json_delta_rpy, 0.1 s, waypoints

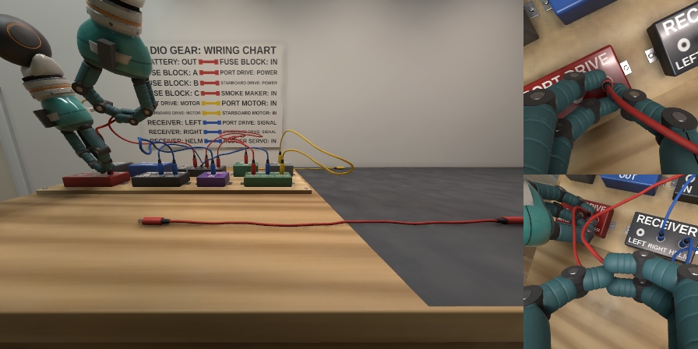R 535 267 156, 39 41 -82, 37 -89 -27, 0, tips 0 -7 129, 12 3 130, -12 3 131. L 589 362 58, 28 -20 -94, -48 -88 4, 0, tips 0 6 144, 12 -12 147, -12 2 144. Base. Head 0 13. Camera 190 0 124, 98 0 -22, 0 -100 0

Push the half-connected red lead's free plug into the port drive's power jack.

{"right": {"position": {"x": 0.7, "y": 0.6, "z": -0.5}, "thumb": {"thumb_x": 0.0, "thumb_y": 2.9, "thumb_z": -1.9}, "index": {"index_x": 0.0, "index_y": -1.9, "index_z": -1.2}, "middle": {"middle_x": 0.0, "middle_y": -4.1, "middle_z": -2.1}}, "left": {"position": {"x": -0.3, "y": 1.3, "z": 2.7}, "rotation": {"roll": 0.2, "pitch": 1.0, "yaw": -0.3}, "thumb": {"thumb_x": 0.0, "thumb_y": -21.9, "thumb_z": -12.9}, "index": {"index_x": 0.0, "index_y": 23.3, "index_z": -10.9}, "middle": {"middle_x": 0.0, "middle_y": 13.0, "middle_z": -7.7}}, "head": {"pan": -0.4, "tilt": -0.1}}
